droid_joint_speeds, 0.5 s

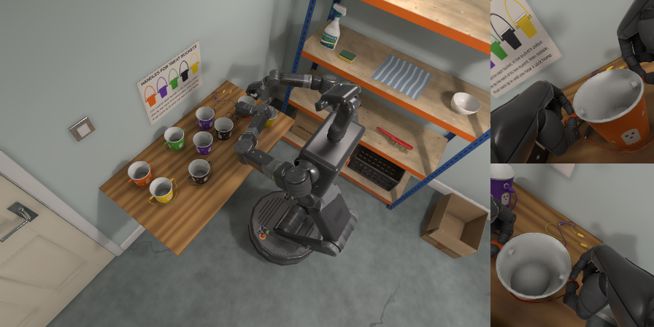R joints 62 52 -65 86 61 -52 34, 584 -285 874, -1 16 -99, 100 6 0, 0, tips 18 35 107, 19 54 108, 7 45 63, -10 43 56, -22 42 51. L joints 67 -8 -88 68 6 -76 95, 574 -150 872, 38 -8 -92, -92 -12 -37, 0, tips 17 -37 106, 19 -55 108, 6 -45 63, -10 -43 56, -22 -42 51. Torso joints 301. Base. Camera -65 790 2143, 27 -45 -85, -80 -60 7

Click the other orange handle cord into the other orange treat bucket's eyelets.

[0.01, -0.01, -0.02, 0.02, -0.03, -0.01, 0.05, 1.00, 0.000, 0.000, 0.000, 0.000, 0.000, 0.000, 0.000, 0.000, 0.000, 0.000, 0.000, 0.000, 0.000, 0.000, 0.000, 0.00, -0.05, 0.01, -0.07, 0.00, 0.02, -0.01, 1.00, 0.000, 0.000, 0.000, 0.000, 0.000, 0.000, 0.000, 0.000, 0.000, 0.000, 0.000, 0.000, 0.000, 0.000, 0.000, 0.000, 0.000, 0.000, 0.000]
